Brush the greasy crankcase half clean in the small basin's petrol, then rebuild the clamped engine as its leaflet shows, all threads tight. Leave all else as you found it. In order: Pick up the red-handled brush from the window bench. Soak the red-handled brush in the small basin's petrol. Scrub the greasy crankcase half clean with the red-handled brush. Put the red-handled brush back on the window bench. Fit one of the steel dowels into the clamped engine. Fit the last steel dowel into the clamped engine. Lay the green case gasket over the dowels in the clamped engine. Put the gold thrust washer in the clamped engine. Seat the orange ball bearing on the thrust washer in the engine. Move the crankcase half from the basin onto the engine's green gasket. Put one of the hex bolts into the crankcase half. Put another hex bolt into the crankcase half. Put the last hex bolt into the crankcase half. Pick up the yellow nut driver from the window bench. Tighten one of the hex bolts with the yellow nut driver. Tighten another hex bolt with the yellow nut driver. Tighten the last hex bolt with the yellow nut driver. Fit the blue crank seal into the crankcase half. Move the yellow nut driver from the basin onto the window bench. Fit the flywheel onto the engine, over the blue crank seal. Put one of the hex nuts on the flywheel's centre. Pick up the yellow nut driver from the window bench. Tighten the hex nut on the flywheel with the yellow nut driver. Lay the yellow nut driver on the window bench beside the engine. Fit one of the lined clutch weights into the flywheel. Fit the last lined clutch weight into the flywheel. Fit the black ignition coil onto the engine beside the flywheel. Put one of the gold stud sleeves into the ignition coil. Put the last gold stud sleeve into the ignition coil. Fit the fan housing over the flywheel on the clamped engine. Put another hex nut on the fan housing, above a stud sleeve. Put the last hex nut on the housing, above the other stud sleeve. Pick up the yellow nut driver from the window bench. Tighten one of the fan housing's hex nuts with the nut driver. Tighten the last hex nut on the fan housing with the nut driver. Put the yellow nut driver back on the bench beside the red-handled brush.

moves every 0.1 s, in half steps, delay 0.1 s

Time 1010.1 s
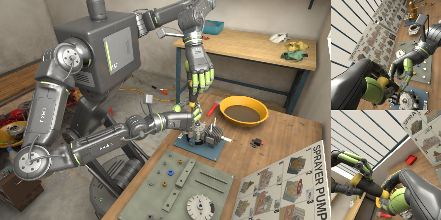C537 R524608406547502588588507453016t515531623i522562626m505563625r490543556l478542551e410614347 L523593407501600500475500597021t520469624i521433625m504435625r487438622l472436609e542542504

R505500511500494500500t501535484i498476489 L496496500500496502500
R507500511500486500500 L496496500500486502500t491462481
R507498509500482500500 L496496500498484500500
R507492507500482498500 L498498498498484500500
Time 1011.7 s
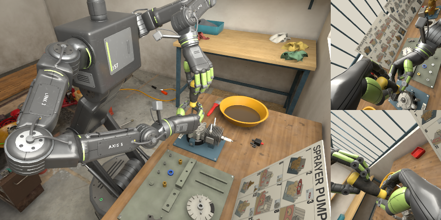C537 R524609406529503596595508471017t522527624i524563625m506556622r490543556l478542551e423587334 L523593407501600500456500590022t515469624i520433625m505433625r487438622l472436609e541538501

Rt497487500i500515500m502521502r500499502l500499504
Rt495490500i500512500m502525503r500498506l500499503
Rt495495500i500507500m501526503r500499504l501498506
Rt496500500m499506501l501499503
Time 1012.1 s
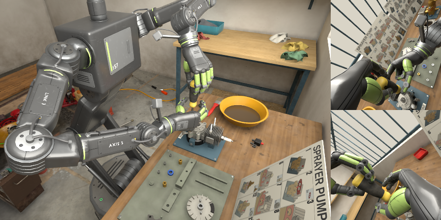C537 R524607407528501596596507472045t518517624i523577626m508577624r490541560l478540554e423587334 L523593407501600500456500590022t515469624i520433625m505433626r487438622l472436609e541538501

Rm499497501r500500502l500500503
R500504502500500500500m499494501l500500502
R502502502500488500500r500500502l501499502
R504500500500476500500r500500502l501500501
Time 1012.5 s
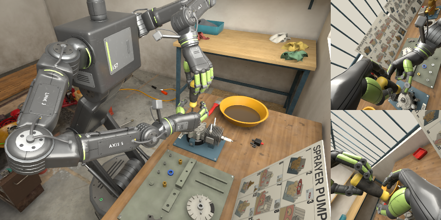C537 R524608407527501596596507473045t516517624i523577626m507578626r490541563l478539558e423587334 L523593407501600500456500590022t515469624i520433625m505433626r487438622l472436609e541538501

R506498499500470500500r500500502l500500501
R506500501500470500500l500500501
R506498503498470500500r500499501
R504498502498470500500r500499501
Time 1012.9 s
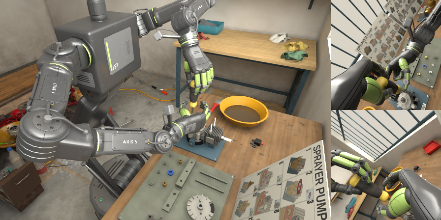C537 R525608406505501600600507495045t515517624i523577626m506577626r490541565l478539559e434576333 L523593407501600500456500590022t515469624i520433625m505433626r487438622l472436609e541538501

R504498502500470500500
R506498503500468502500
R506496505500468502500
R506496505500472500500
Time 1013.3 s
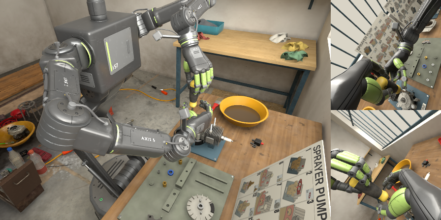C537 R525608406480502598598507519045t515517624i523577626m506577626r490540566l479539560e446571337 L523593407501600500456500590022t515469624i520433625m505433626r487438622l472436609e541538501

R502498504500484498500
R498498504500494500500
hold
hold
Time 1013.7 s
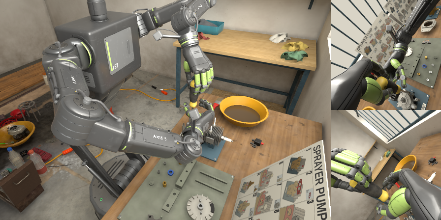C537 R525608407470502595595507530045t515517624i523577626m506577626r490540566l479539560e452570339 L523593407501600500456500590022t515469624i520433625m505433626r487438622l472436609e541538501

hold
R500496502
Lt497463482m500515493
R498496502
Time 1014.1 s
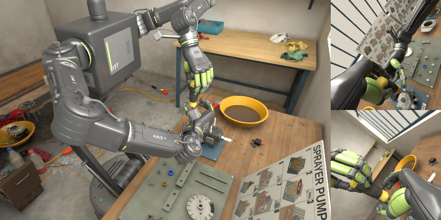C537 R525608407470502595595507530045t515517624i523577626m506577626r490540566l479539560e452570339 L523593407501600500456500590022t515469624i520433625m505433626r487438622l472436609e541538501

hold
hold
Rt500505500i500494500m500494500
hold
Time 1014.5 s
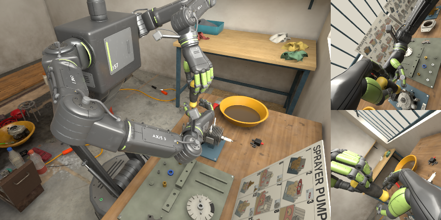C537 R525607406470502595595507530044t515517624i523576626m506577626r490540566l479539560e452570339 L523593407501600500456500590021t514469624i520433625m503433625r487438622l472436609e541538501

Ri500494500m500494500
Rt499504500i500494500m500494500
Rt499504500i500494500m500494500
Rt500504500i500494500m500494500
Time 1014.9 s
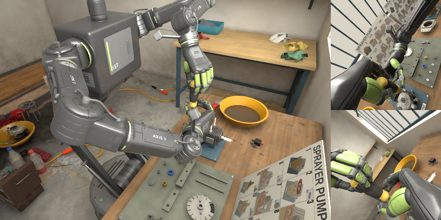C537 R525607406470502595595507530030t515523624i523568626m506568626r490540566l479539560e452570339 L523593407501600500456500590021t514469624i520433625m503433625r487438622l472436609e541538501

Rt500504500i500494500m500494500
Rt500504500i500496500m500499499
Rt500501500m500497499
Rt501516496i499491497m499490496r500500499l500500499
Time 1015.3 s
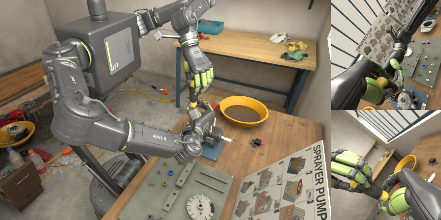C537 R525608406470502595595507530024t515526625i524564626m506565626r490540566l479539560e452570339 L523593407501600500456500590021t514469624i520433625m503433625r487438622l472436609e541538501

Rt503531488i498483493m499482492r500500497l501500497
Rt505541480i497477490m499478489
Rr500500497l501501497
Rm498477489r500500497
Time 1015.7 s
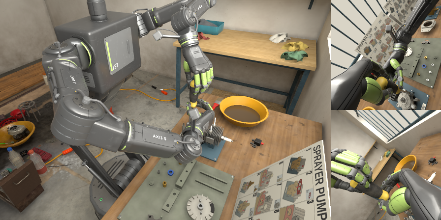C537 R525608407470502595595508530019t516529624i526562625m507564626r490540563l479539557e452570339 L523593407501600500456500590021t514469624i520433625m503433625r487438622l472436609e541538501

R498496502500502498500l500500498 L500496502500504500500
R496494502500514498500t504540480i493478491r500500497l500500498 L500496504500516500500e503504508
R492494501500528498500 L500496504500530500500
R492494501500540498500r500501497l500501498 L498496504500542500500
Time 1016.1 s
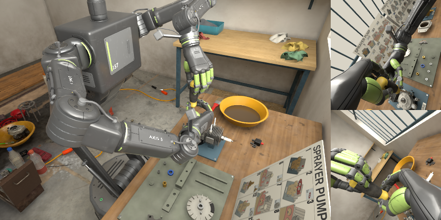C537 R525608406477502597597508523020t516528624i525562626m511564626r490540559l479540554e450570338 L523593407501600500463500593021t516469624i520433625m503433625r487438622l472436609e541539501

R492496501500546498500 L498496502498546500500
R494496503500544498500 L498496502498544502500
R496496504498538500500t505540481i496477490m495476487r500501499l500501498 L498496502498540502500
R496498504498530500500 L498496502498532500500
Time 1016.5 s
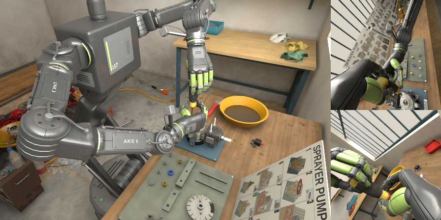C537 R524608406508501600599507492020t516529623i523563626m510564626r490541557l478541552e435575334 L523593407500600500493500600021t517469624i519433625m503434625r487438622l472436609e543544505

R497500506500524500500 L498496502500524500500
Ri500476490m503479489r499501499 L496496500500516500500t491463482
hold
R501498508500502500500m505486493r500501499
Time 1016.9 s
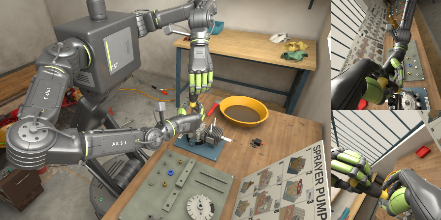C537 R524608406521502598597507479014t517529623i525562626m500556623r490542556l478541551e427581333 L524593407501600501506499600021t520469624i519433625m503435624r487438622l472436609e544547505

Rt503539481i494477490m505490495
Lt490462481
R505490509500496496500 L494496501498502500500e498494498
R509486509500484496500t498539481i488477489 L496496502498488500500e496486500
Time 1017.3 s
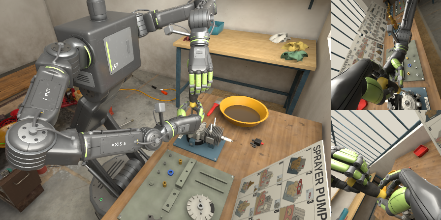C537 R524609405522502598597509478014t521529624i532560625m505555623r490543556l478541551e426582333 L523593407501600501506499600021t520469624i519433625m503435624r487438622l472436609e544547505

R511484509502472496500 L496496502498474502500
R511484509502464496500t497540480m500490495 L496496500500468500500
R509486509502464496500 L494496501500470500500
R503488510500476498500 L494498501498482500500
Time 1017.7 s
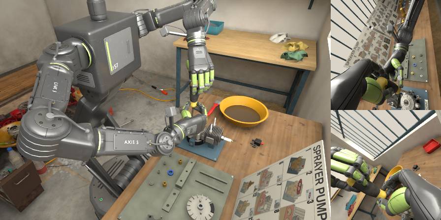C537 R525608405502502600600508498015t521528624i521561625m505555623r490543556l478541551e435575334 L524592407501600500485500599021t516469624i519433625m503434625r487438622l472436609e543543505

Rt496541479i498477490m501492496
Lt493464482i501524491m502516493
hold
Rt498531488i503481493m500493497
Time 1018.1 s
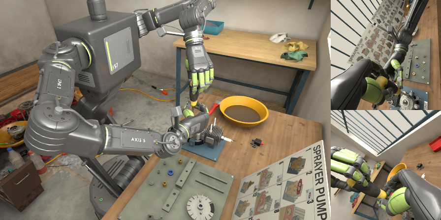C537 R525608406496503600600507504015t520528624i518561625m505555624r490543556l478541551e440572335 L523592407501600500479500598021t516469624i520433625m503433625r487438622l472436609e542541504

Rt498512497i501493498m500498499 L498504504500502500500
Rt500499500i499501500m500501500 L498504504
Rt500497499i498503500m500504500 Li500522491m502516493
Rt501493500i499506500m500506500 Lt505465484i499518493m501519492r501507498
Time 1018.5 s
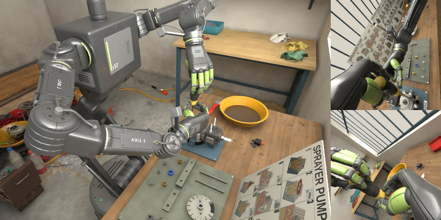C537 R525608406496502600600507504014t519530624i519562625m505556624r490543556l478541551e440572335 L523592407501600500480500598019t503468622i522437624m504430626r487435622l472436609e542541504

Rt499487501i500518501m500520501r500500503l500499504 Lt513466486i499512496r501511496
Rt497491501i501520501m501522501r500499503l500499503 Lt517466487i498509497
Ri505515500m502521501r500498507l501498505 Lt518465486i498510496
Rt497499500i504499500m502505500r500499503l500500503 Lt516471490i498509497m500518492r502508497
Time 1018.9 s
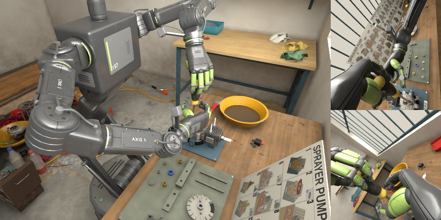C537 R525607406495502600600507505047t517517624i519581626m505577625r490542559l478540554e440572335 L523592407501600500480500598019t502468622i522439624m505430626r486436622l472436609e542542504

Ri503494500m501497500r500500502l500500503 Lt515472490r501506498
Rr500500502l500500503 Lt513468487i498515494m500519492
Rm500497501l501500502 Lt511464484i498520492m500520491
R500498502500498500500r500500502 Lm501520491
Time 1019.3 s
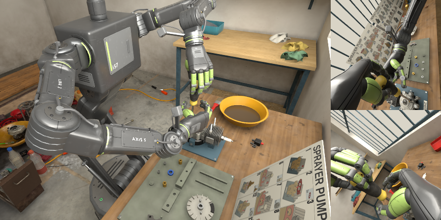C537 R525608406494502600600507505045t515517624i523577626m507577625r490541563l478540558e440572335 L523592407501600500480500598021t512468623i522434625m504431626r487441621l472436609e542542504

R502498502500486500500m500499500r500500502l501500501 Lr501500500
R506496503500474500500
R506498505500468500500l500499501
R506498505500470500500r500499501e556492524
